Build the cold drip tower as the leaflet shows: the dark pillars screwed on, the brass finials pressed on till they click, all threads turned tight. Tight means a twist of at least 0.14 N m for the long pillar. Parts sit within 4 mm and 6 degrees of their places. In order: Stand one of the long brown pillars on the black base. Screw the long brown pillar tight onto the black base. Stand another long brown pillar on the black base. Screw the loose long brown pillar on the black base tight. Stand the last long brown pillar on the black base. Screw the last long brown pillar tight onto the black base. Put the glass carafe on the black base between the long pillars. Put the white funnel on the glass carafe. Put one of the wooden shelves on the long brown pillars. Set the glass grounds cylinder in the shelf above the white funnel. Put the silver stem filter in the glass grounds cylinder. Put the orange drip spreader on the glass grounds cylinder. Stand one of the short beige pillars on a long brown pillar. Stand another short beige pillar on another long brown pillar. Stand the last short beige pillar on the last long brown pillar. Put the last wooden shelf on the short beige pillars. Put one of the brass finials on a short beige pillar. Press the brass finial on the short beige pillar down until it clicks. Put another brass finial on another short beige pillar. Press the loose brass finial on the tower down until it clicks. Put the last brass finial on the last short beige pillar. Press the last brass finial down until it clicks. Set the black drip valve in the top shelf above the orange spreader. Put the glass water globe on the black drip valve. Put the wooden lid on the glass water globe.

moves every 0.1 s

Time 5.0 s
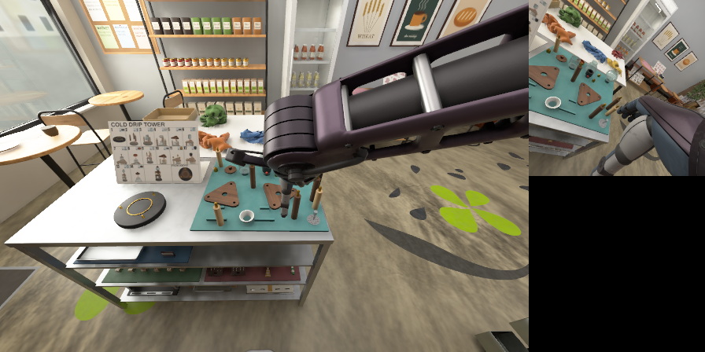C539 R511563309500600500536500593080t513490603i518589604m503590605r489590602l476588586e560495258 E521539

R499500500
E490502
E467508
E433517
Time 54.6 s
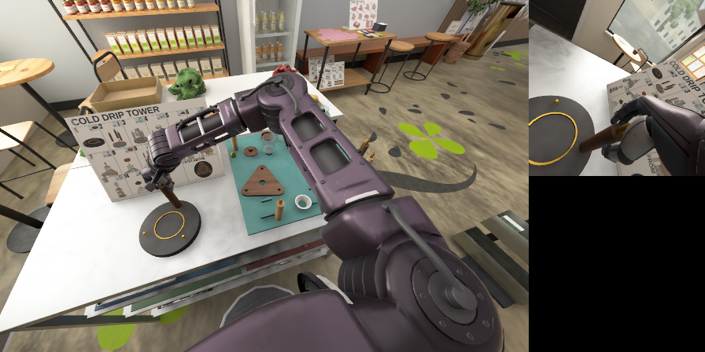C552 R421607321501600500403501525032t512517604i520561605m505561605r492534553l483532548e507542322 E472552

R499500499499462501500
R499499499500463500500r500500502l500500501
R500499499500462500500l500500501e498534500
R500500498500459500500r500500501
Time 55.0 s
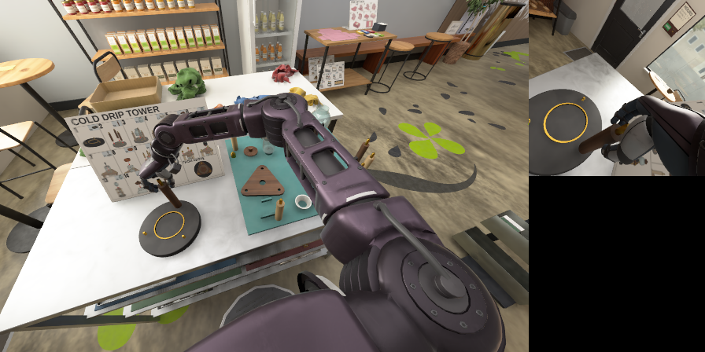C552 R421606321501600500405501469031t513517604i520561605m505561605r492533555l483532549e508551323 E472552

R500501499500456500500t500501500i500499500m500499500l500500501
R499500498500457500500t500505500i500496500m500495500
R499500497500463500500
R500499498500475500500t500505500i500496500m500495500e474497487
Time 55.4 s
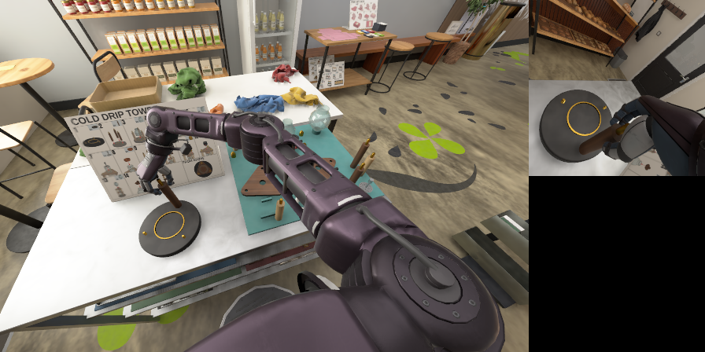C552 R421607320500600499437499422024t513521604i520558605m505557605r492533555l482532550e496559318 E472552

R500499499501489500500t500504500i500496500m500495500
R500499500501510500500t500499500i500496500e510493506
R500500500501534500500t500501500i499500500m500499500
R501500500501547500500t500507498i499499500m500498499l500501500
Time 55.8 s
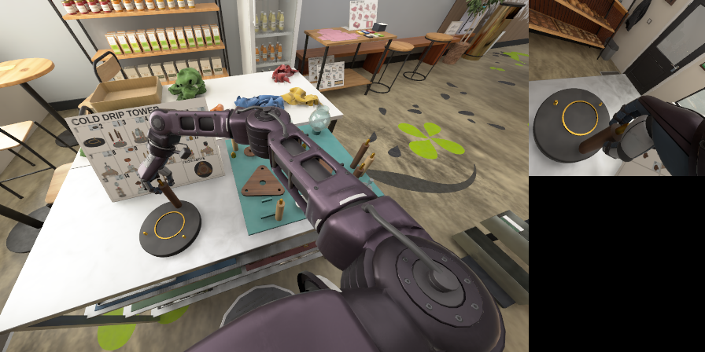C552 R421607321501600500419501442022t513521605i520556605m505555606r492533555l482532550e500556320 E472552

R501500499500547500500t501513497i499496499m500495498r500500498l500500498
R500499499500544501500t501515496i499493498m500493497
R499499498500541501500r500500497l501500498
R500499498500537501500t502514496i499491498m500492497l501501498e501476499
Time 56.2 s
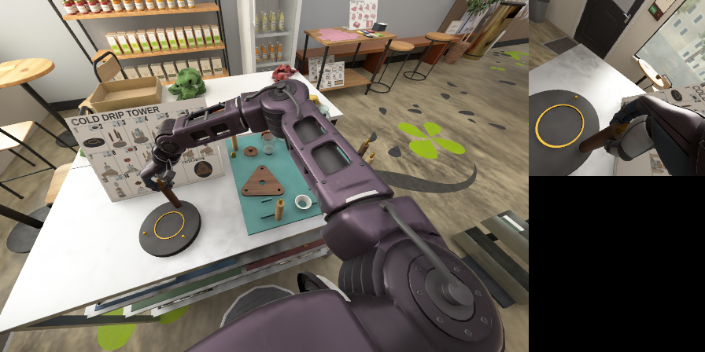C552 R421607321501600500400501501018t512524604i520556605m505554605r492533553l483533548e508545323 E472552

R500499497500538500500i499492498r500500498
R499499498500542500500t503514496r500500498l500500498
R499499498500546500500
R499498498501550501500r500500498l500500498
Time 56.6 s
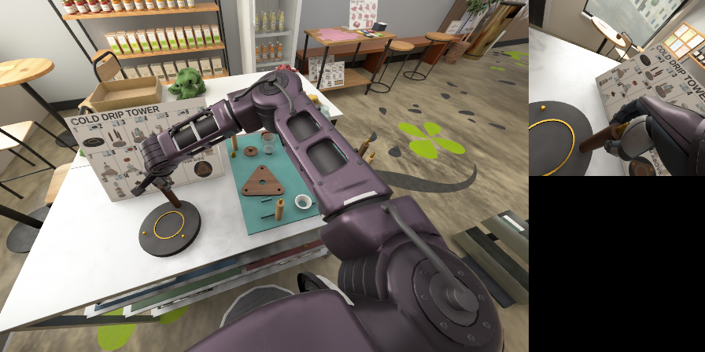C552 R421607321501600499421501561018t512524604i520555605m506554605r492533551l482533546e504540321 E472552

R498498498501550500500
R499498498501534500500
Rt504515496r499501498l500501499
hold
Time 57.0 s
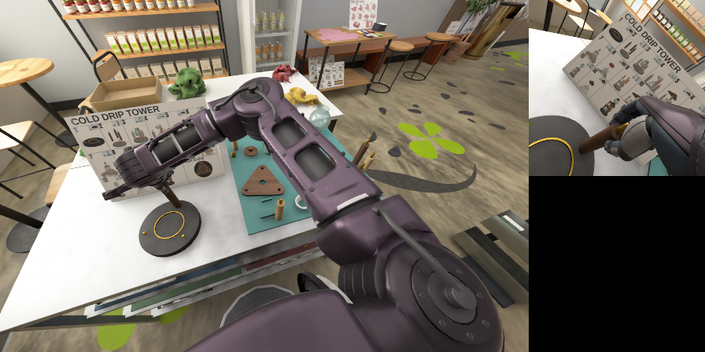C552 R422607321500600500450500587018t512524604i520555605m506554605r492534549l482534544e496542318 E472552

R499498499
Rt503512497i499494499m499495498
R499499499500501500500t501505499i500498499m500498499
R499499499500500500500t500499500i500501500m500501500r500500501
R499499499500483500500t500497500i500503500m501504500e511497505
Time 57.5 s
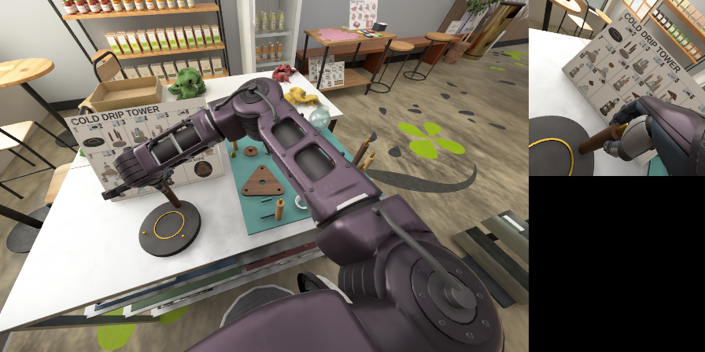C552 R421607321500600500451500587020t512522605i520555605m506554605r491534548l482534544e496542318 E472552

R499499498500463500500t500496500i500505500m500505500
R501500499500453499500t501495500i500506500m500507500r500500502l500499503
R501500499499450499500i500504500m500505500r500498503e523495508
R500500499499455500500t501498500m500503500r500500505e514493504
